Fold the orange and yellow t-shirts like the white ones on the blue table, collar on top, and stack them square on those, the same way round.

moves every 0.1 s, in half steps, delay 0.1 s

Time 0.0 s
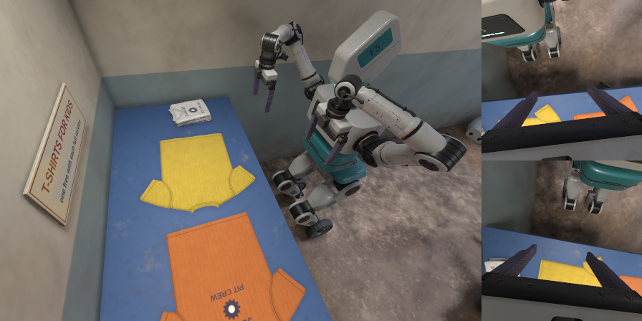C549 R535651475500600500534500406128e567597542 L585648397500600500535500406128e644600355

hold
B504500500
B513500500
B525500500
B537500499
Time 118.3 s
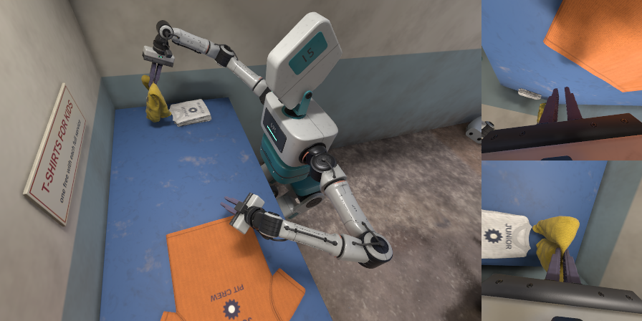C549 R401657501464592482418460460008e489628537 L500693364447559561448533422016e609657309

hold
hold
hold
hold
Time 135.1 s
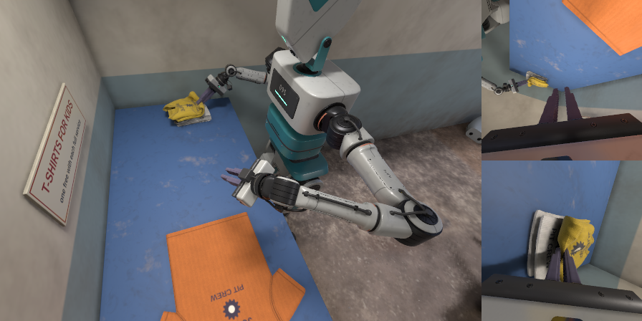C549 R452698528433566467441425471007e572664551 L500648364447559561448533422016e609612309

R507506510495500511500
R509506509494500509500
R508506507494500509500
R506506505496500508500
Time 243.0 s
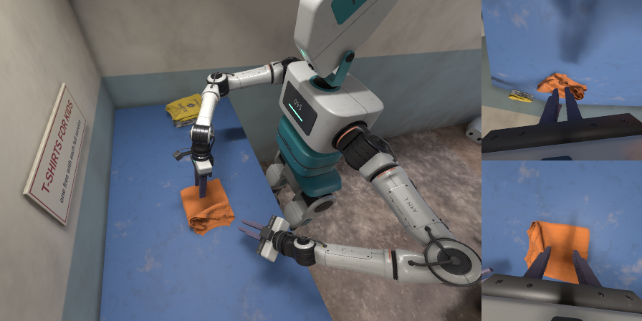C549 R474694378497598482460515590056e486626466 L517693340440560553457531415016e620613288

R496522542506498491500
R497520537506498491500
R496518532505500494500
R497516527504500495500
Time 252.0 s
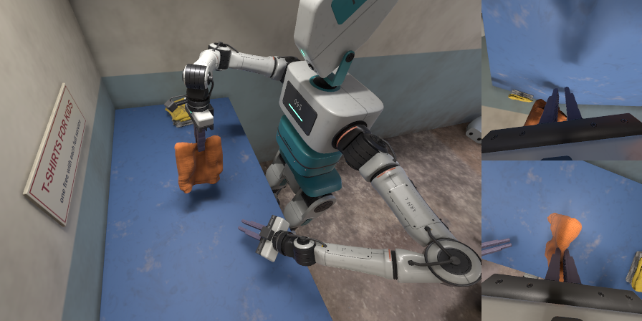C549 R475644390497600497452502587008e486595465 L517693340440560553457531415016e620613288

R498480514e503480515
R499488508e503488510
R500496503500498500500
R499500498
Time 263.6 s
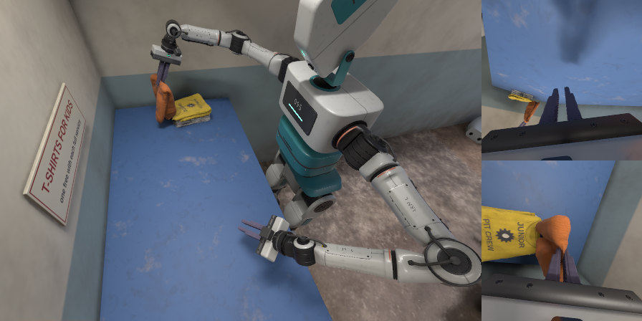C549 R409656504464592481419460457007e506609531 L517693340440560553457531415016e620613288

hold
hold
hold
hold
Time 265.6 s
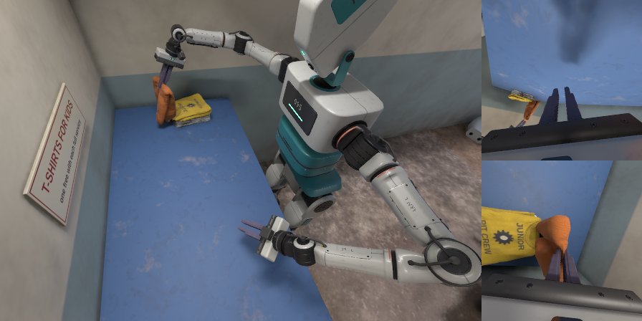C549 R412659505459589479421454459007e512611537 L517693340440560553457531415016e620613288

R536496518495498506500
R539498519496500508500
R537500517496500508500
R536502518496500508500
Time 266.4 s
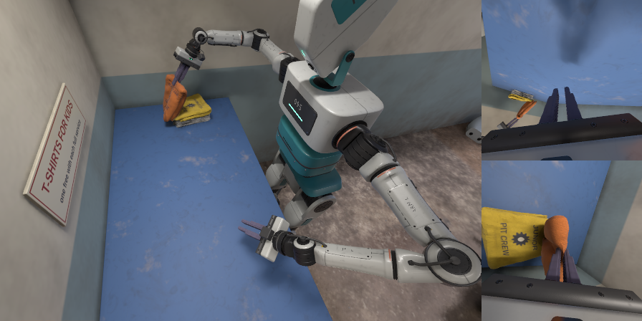C549 R428660514449582473428442462007e535610550 L517693340440560553457531415016e620613288

R535512517494500509500
R532514516494500509500e551500515
R532518516496500508500e550502511
R531520515496500508500e546498509
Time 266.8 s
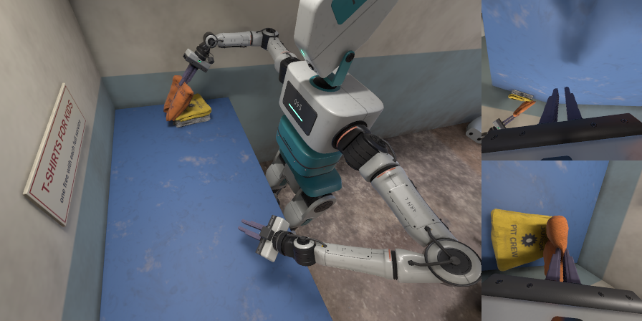C549 R436664517444577470431436465007e547610553 L517693340440560553457531415016e620613288

R529522516496498508500e545498507
R528522514496498508500
R525522511496500508500
R524524512496500508500
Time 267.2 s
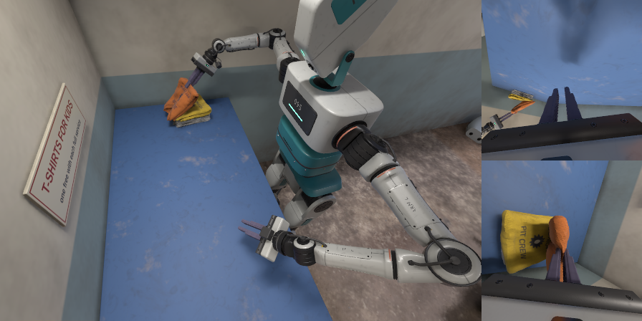C549 R442669520439573468436431466007e556609555 L517693340440560553457531415016e620613288

R521524512496500508500
R518522511496500508500
R518520507496500508500
R518520507496500508500
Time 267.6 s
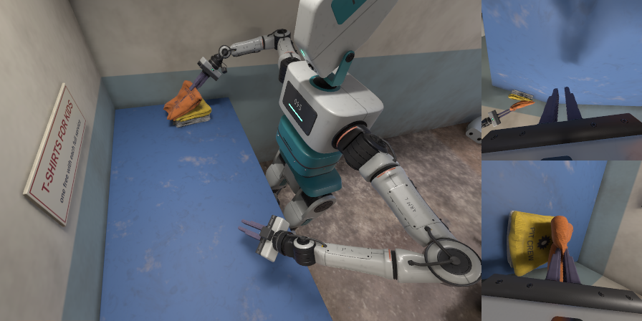C549 R445673523435568466440427468007e561610555 L517693340440560553457531415016e620613288

R515520507496500505500
R510520507498500504500
R509518506498500504500
R509514506498500504500
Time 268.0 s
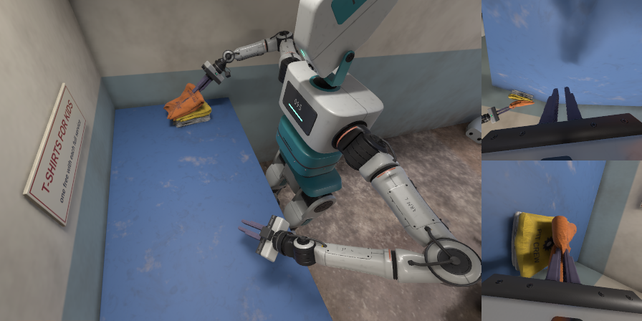C549 R448678524432565465443424470007e565612555 L517693340440560553457531415016e620613288

R507510502
hold
hold
hold
R500500500498500501500
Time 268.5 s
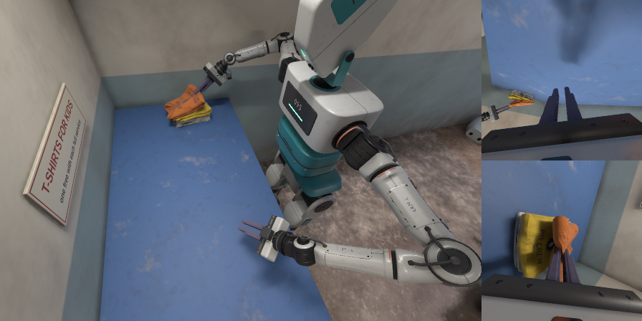C549 R449679525432564464444423471007e567613555 L517693340440560553457531415016e620613288

hold
hold
R500498500
hold
hold
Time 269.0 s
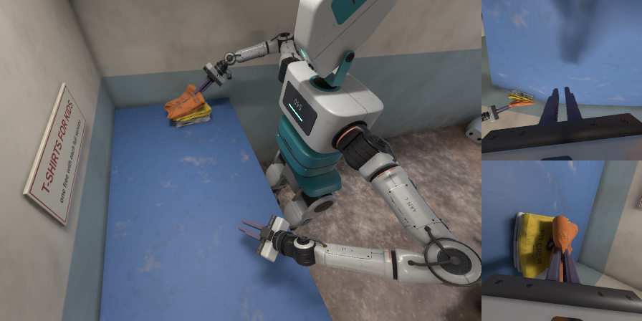C549 R449679525431563464444422471007e567613555 L517693340440560553457531415016e620613288

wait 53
R502504503500500503500
R506506505499500506500
R509508509498500507500
R510510507496500508500
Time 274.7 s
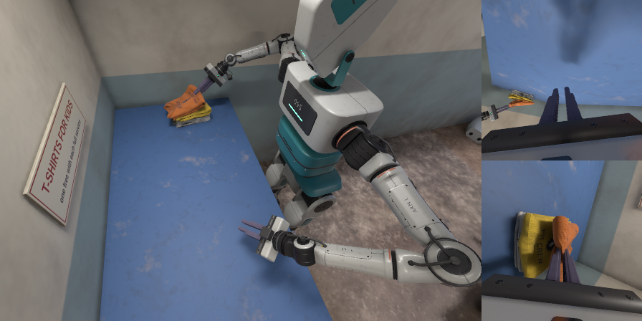C549 R450680525430562464445421471007e568615554 L517693340440560553457531415016e620613288

R511514509494500509500
R511514509494498509500
R511514509495498511500
R510514507495500511500
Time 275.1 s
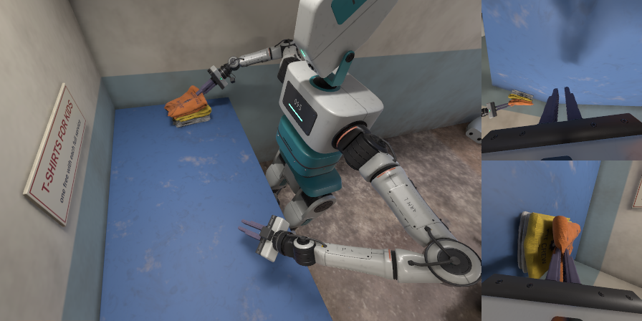C549 R453683527426555461452416474007e575624553 L517693340440560553457531415016e620613288

R510512507496500508500
R508512507496500508500
R506510505496500508500
R505508504496500505500
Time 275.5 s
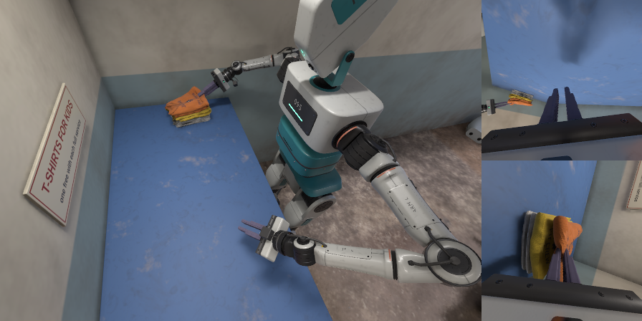C549 R454686529423548459457412477006e579632550 L517693340440560553457531415016e620613288

hold
hold
hold
hold
hold
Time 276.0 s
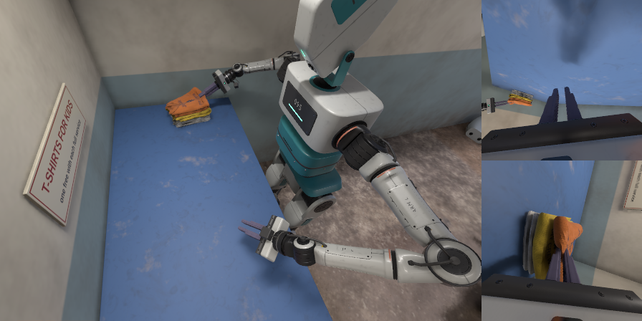C549 R455687529422547458459412478006e579634549 L517693340440560553457531415016e620613288

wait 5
R500498500500500500521
R499496498
R499494498
R497492500
hold
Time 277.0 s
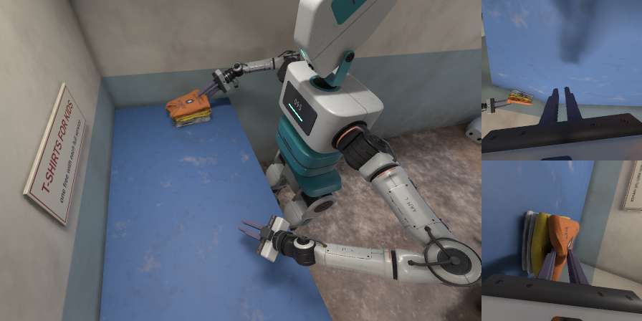C549 R455686529422547458459412478027e579633550 L517693340440560553457531415016e620613288

hold
R506500501502502499500
R511500505
R516498508
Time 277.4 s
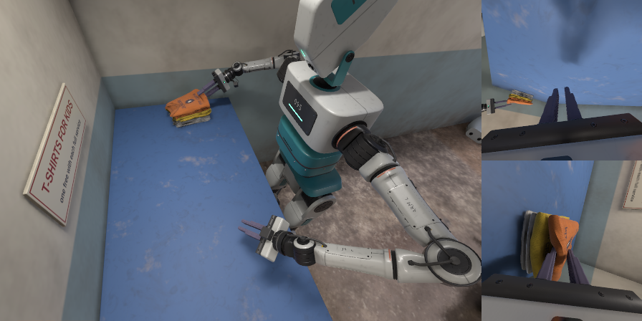C549 R455685529422548459458412478027e580632550 L517693340440560553457531415016e620613288

R520496510
R523498511
R524498512
R525494514
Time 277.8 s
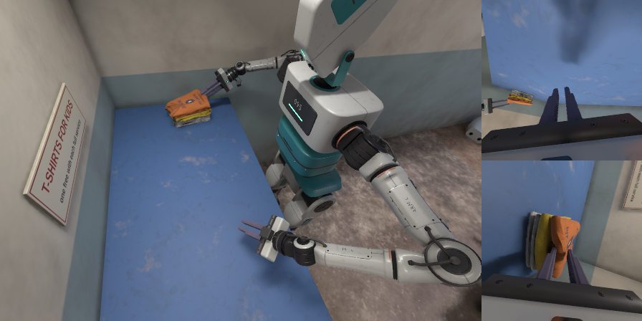C549 R460685531422547459458412478027e585632548 L517693340440560553457531415016e620613288

R528490514
R529476516504500492500
R529464516508500484500
R516462505510498480500
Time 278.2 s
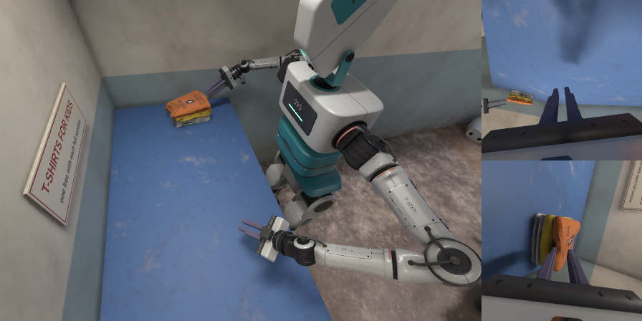C549 R466681535424551461454414476027e589624549 L517693341440560553457531415016e620613288

R503464500511498477500
R496466498511500477500
R496466498512500479500
R498466497512500479500
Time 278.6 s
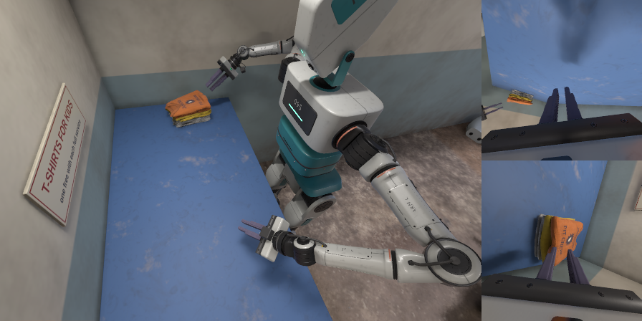C549 R467674536433565465442424470027e585611551 L517693340440560553457531415016e620613288

R498466497511500477500
R497466500511500477500
R497468500510500480500
R500480500506500488500
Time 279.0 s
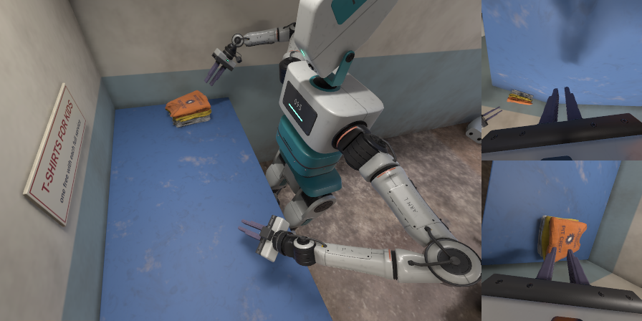C549 R466665535447580472429440463027e576597552 L517693340440560553457531415016e620613288

R500492500
hold
hold
R508494497502500499506 L506490501500500500508
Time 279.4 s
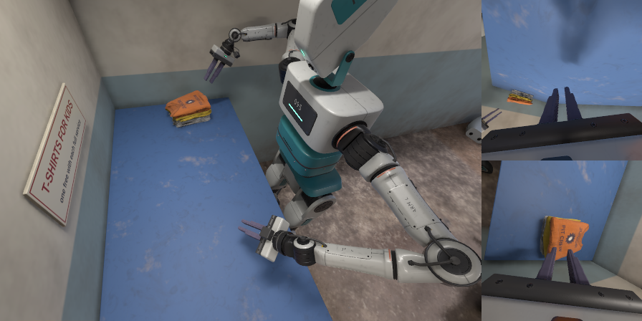C549 R466663535449582474427443462027e575596552 L517693341440560553457531415016e620613288

R518486494502500496516e515498497 L512478503500500500519
R526480491504500495500 L518470504
R529478489502500493526 L522466503500500500532e549516516
R532476489502500493500 L522462503e545506517
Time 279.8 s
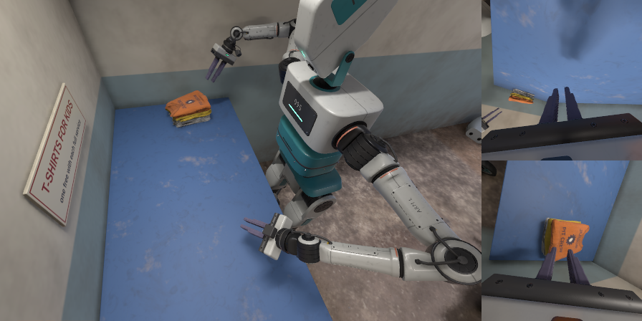C549 R471660533452584475426446460048e578595551 L520688341440560552457531415016e629617291

R535474487504500492511 L525460504500500500540e543500518
R537472486504500492500 L525458504500500500540e547502520
R535472487504500492509 L525460504500500500532e543502521
R533474488503500490500 L524460505e537500520
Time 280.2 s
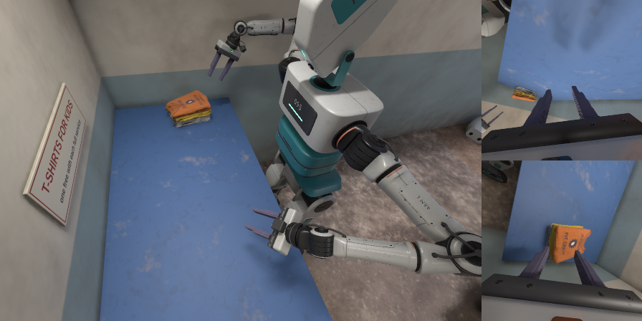C549 R478654531457587478423451459073e583591549 L526679342439560552458531415069e639617296

R531478488501498492506 L524464505501502502507e535504521
R526482491502498493500 L518470504e529510519
R520484493 L512474503e519506513
R511492495500500497500 L507486502502500499500
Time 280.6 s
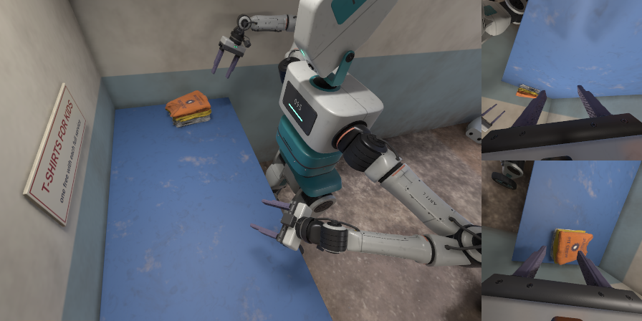C549 R485649529462590480420457458080e586588547 L530671343439560552457531415080e645618300

hold
L500500500500500500500
hold
hold
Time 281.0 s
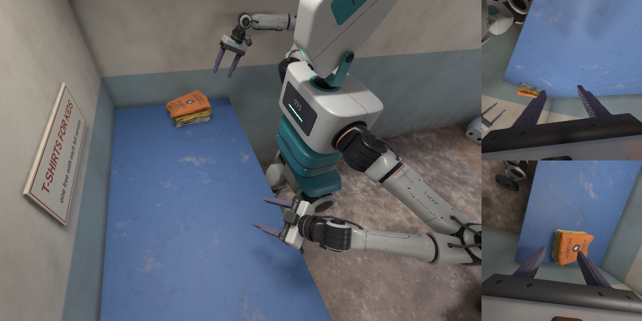C549 R485649528462590480420457458080e586588547 L531670343439560552457531415080e646618300

hold
hold
hold
hold
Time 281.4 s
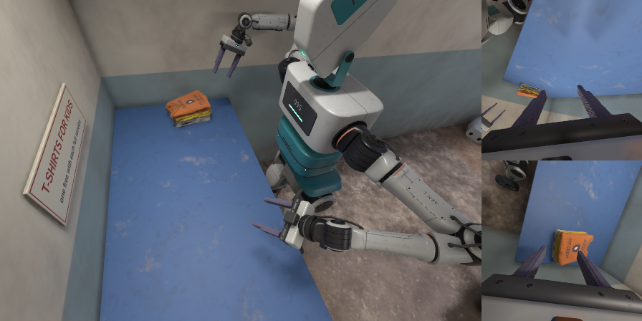C549 R486649528462590480420457458080e586588547 L531670343439560552457531415080e646618300

hold
hold
hold
hold
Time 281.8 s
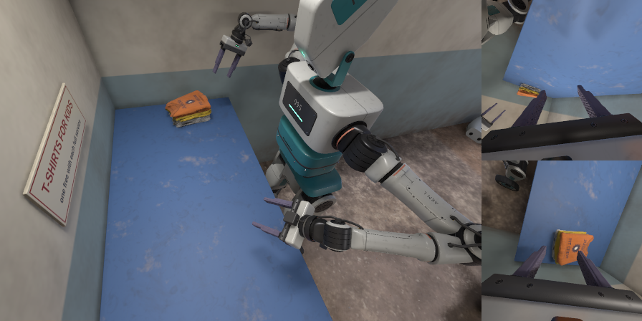C549 R486649528462590480420457458080e586588547 L531670343439560552457531415080e646618300

done
